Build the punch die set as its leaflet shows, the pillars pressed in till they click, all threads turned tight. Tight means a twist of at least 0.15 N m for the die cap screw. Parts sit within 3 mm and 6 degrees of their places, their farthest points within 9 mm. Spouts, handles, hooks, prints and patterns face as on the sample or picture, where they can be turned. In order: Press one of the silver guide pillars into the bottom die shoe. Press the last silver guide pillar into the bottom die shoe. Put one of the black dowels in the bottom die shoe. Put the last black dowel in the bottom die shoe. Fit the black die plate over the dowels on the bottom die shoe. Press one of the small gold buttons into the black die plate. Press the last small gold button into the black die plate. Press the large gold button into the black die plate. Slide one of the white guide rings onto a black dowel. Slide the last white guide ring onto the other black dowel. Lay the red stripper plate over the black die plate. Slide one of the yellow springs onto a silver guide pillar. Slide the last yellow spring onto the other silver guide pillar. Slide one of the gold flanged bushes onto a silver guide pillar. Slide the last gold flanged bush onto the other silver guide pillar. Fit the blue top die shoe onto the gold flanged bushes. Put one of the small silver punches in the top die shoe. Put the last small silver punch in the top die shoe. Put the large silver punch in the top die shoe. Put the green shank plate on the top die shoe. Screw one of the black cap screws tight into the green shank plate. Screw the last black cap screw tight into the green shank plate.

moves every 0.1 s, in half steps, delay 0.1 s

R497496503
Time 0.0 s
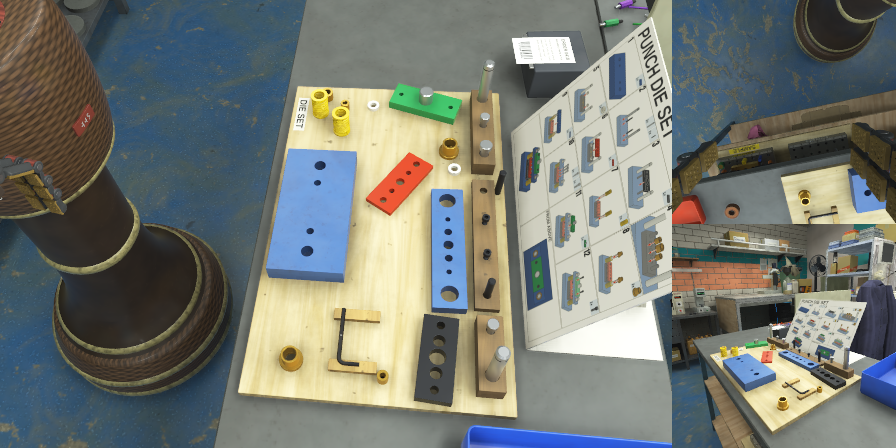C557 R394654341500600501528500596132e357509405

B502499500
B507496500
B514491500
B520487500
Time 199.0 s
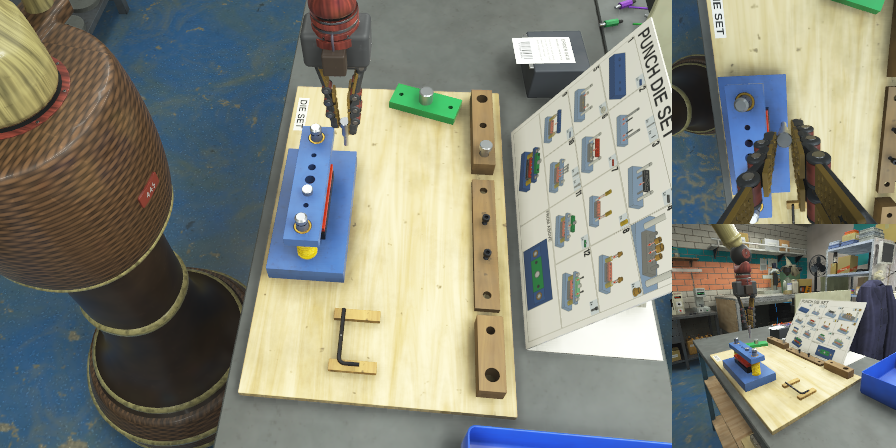C557 R487673410502600501599498489016e418520409

R449508474
R475522488
R493518495
Re501516501
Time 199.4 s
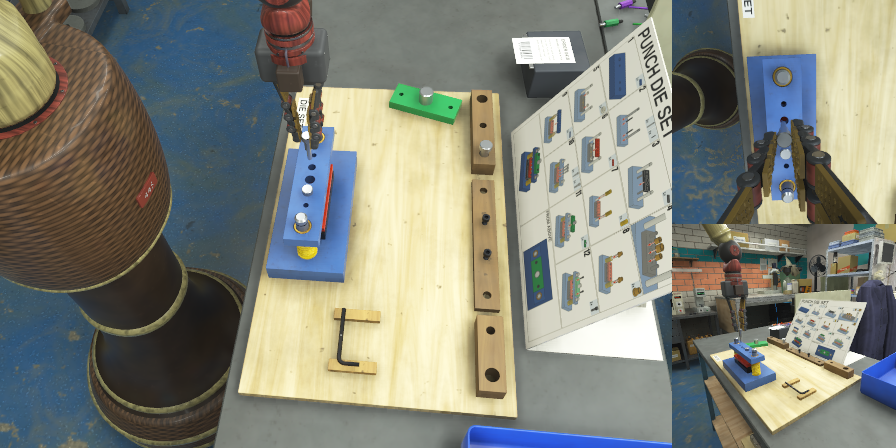C557 R477676406500600500599500489016e417520408

hold
hold
R496496498
hold
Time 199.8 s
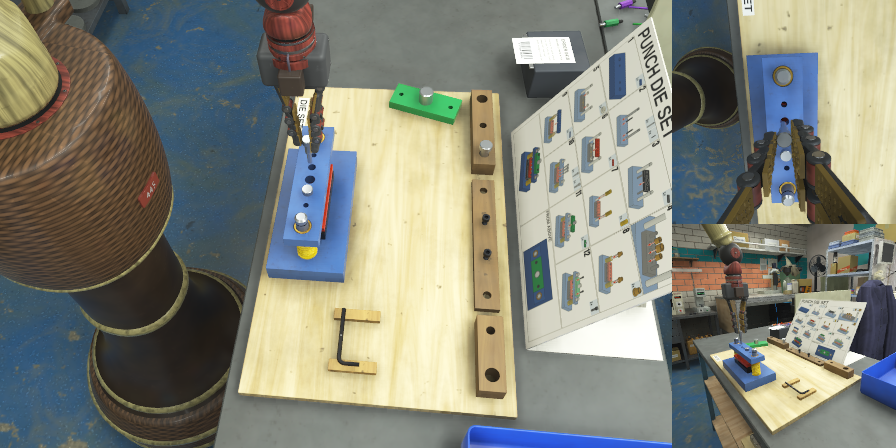C557 R477676406500600500599500489016e416521408

R501498499
R501498499
R500498500
hold
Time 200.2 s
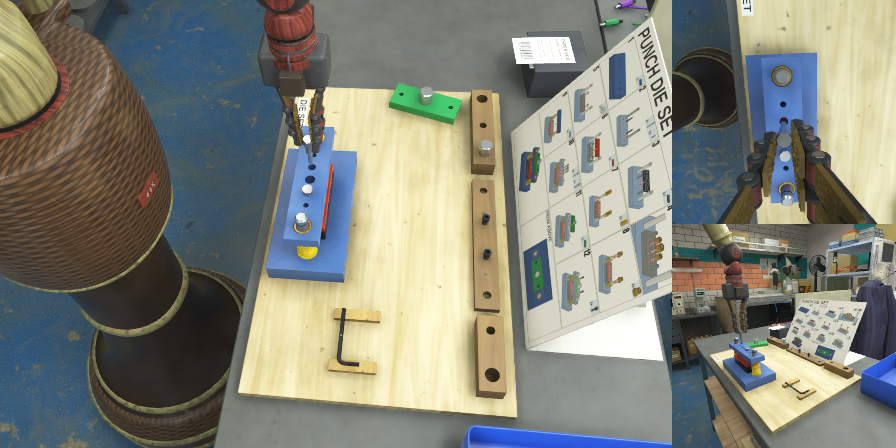C557 R478676406500600500599500489016e417521408

hold
hold
R496506496
R496518496500500497500
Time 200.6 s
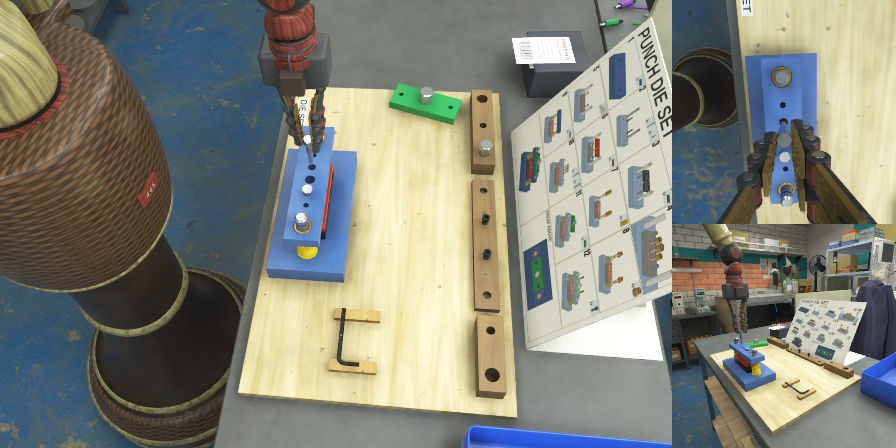C557 R478676406501600500599500489016e417521408

R496528496
R496530498
R496528498
R497524500
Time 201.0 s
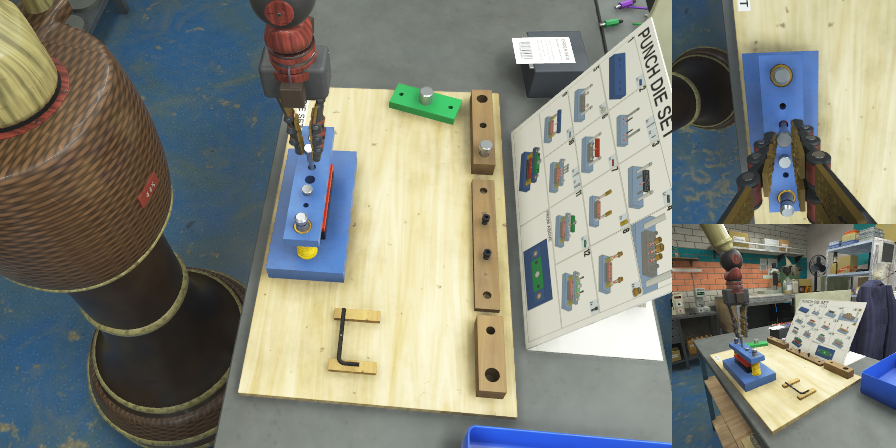C557 R478683405501600500599499489016e421525407

R497520497501500499500
R497516497503500497500
R497514497
R496514498
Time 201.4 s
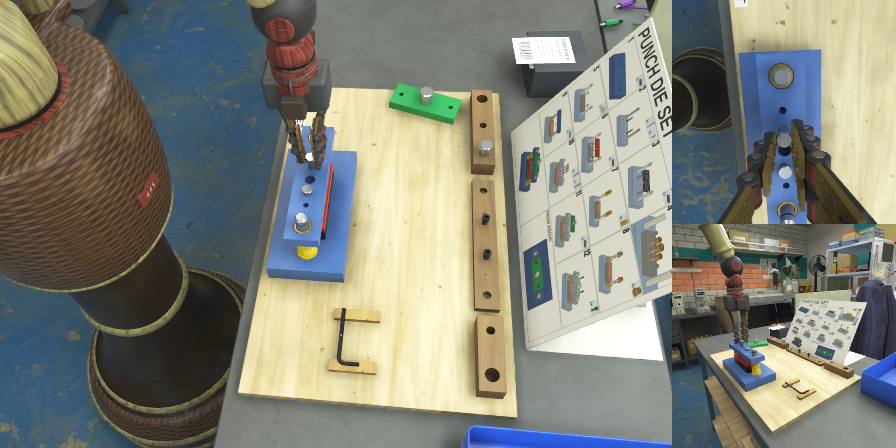C557 R478687405502600502599498489015e423527407

R496514498
R496512498
R496514498
R494514497
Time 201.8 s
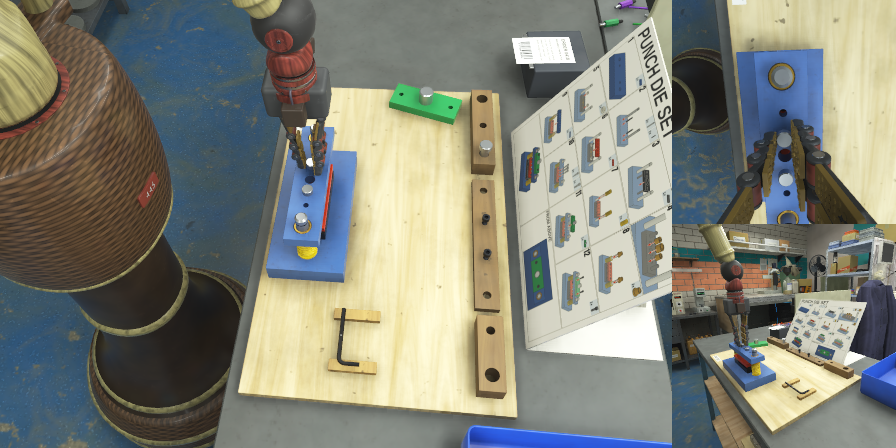C557 R478691405502600502599498489015e426529407

R494508497
R493508498
hold
hold
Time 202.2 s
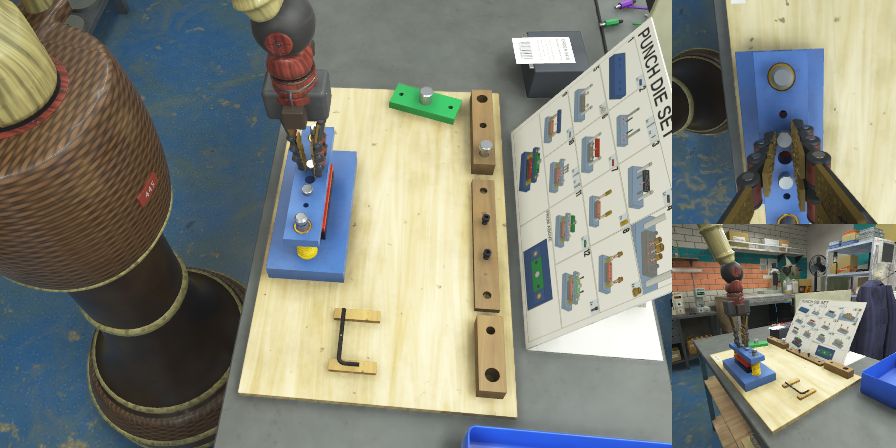C557 R478691405503600502599498489015e426530407

R496504498
R497502497500500500512
R497500497
hold
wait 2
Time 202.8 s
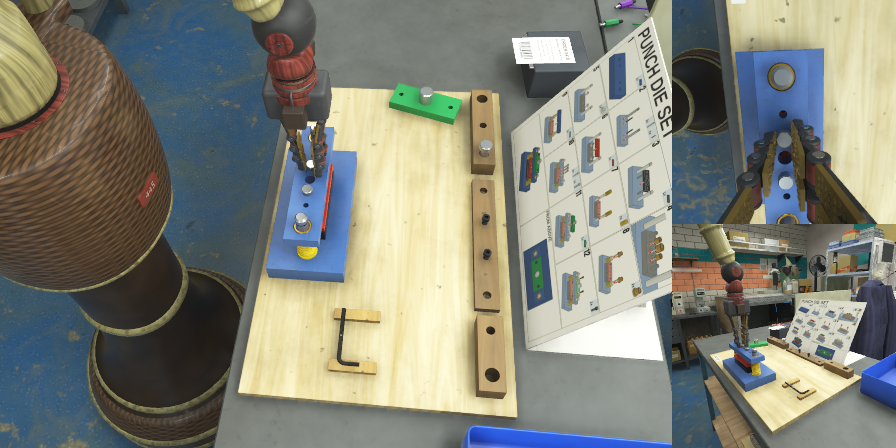C557 R478692405502600502599498489019e426530406

hold
hold
hold
hold
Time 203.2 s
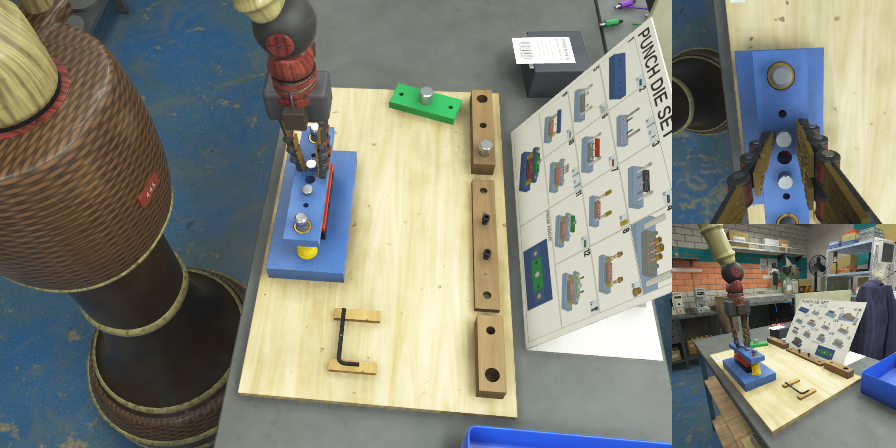C557 R478692405502600502599498489027e426530406

hold
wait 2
R494496500
hold
hold
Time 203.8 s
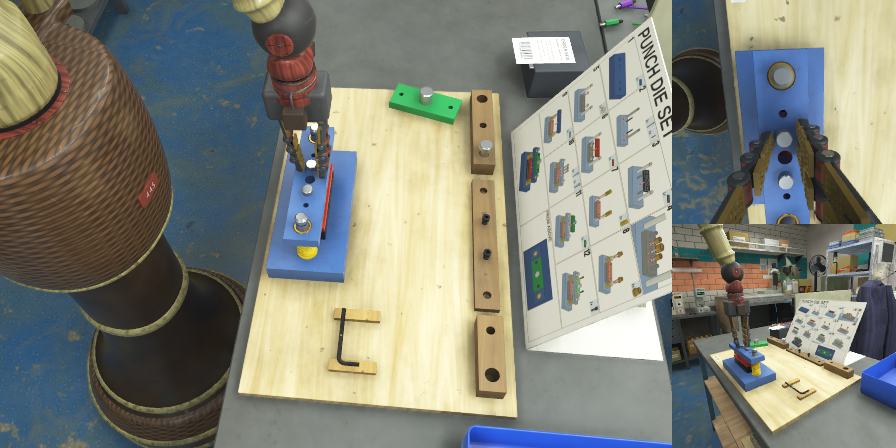C557 R477692405502600502599498489028e426530407

hold
R499480499499500501500
R504464499497500506500
R531456507
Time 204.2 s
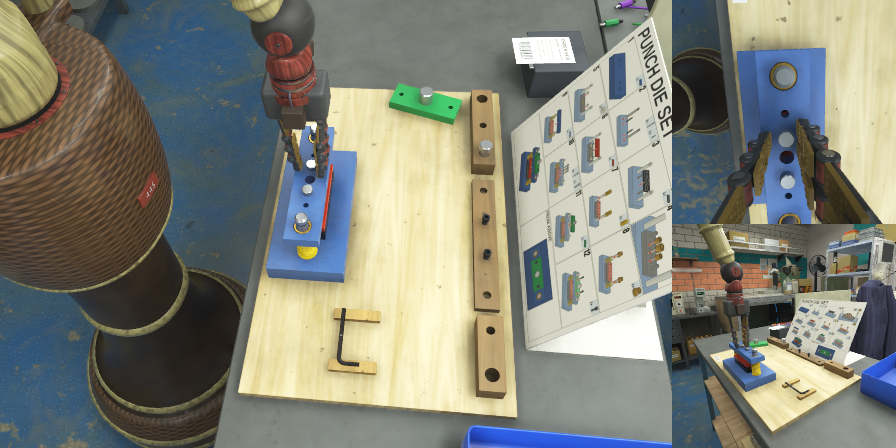C557 R477689405502600501599499490028e424528407

R560464516499500501511
R587486524
R602508529
R610518529
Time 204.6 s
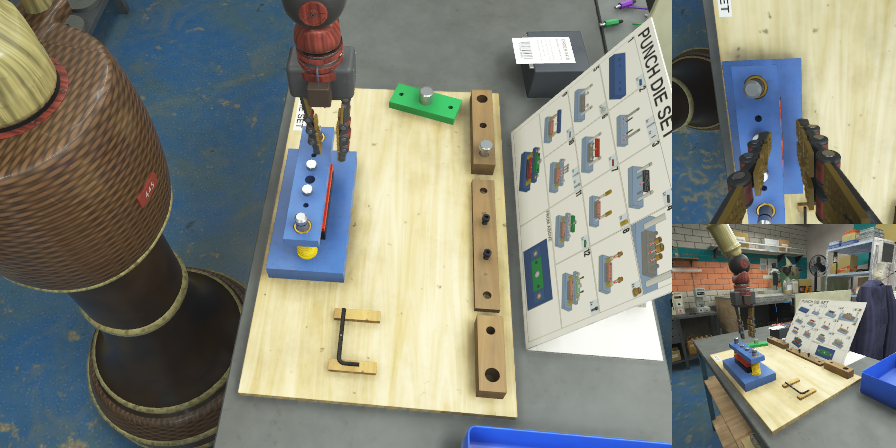C557 R492685409500600500599500489028e433531410

R610518529
R606516528
R605514529
R606516528
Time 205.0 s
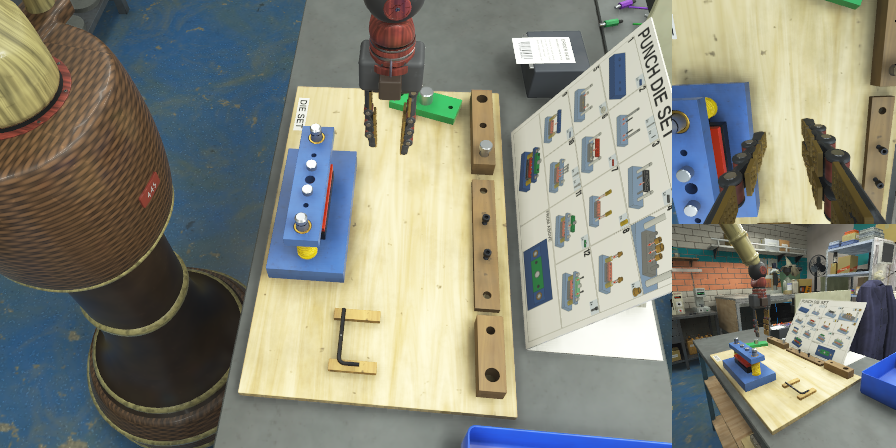C557 R516690416499600499599501489039e447543413

R608518529
R610518529
R608518529
R596520526
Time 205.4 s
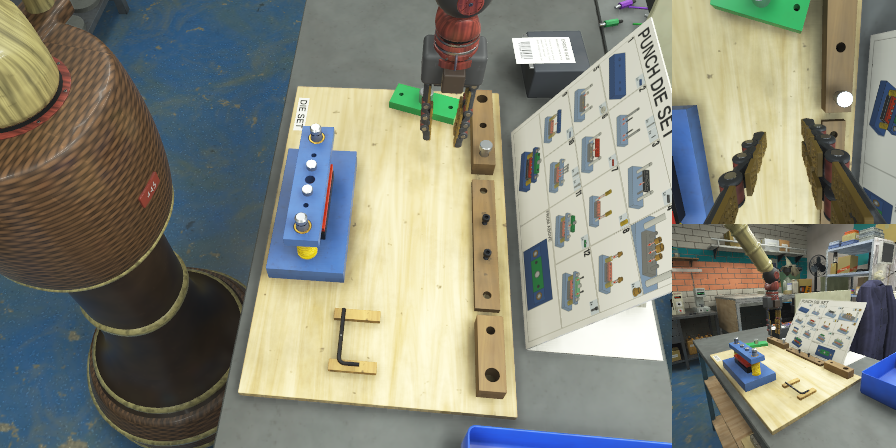C557 R540694422499600499599501490039e461559417

R581524521
R549528512
R520528504
R501514499
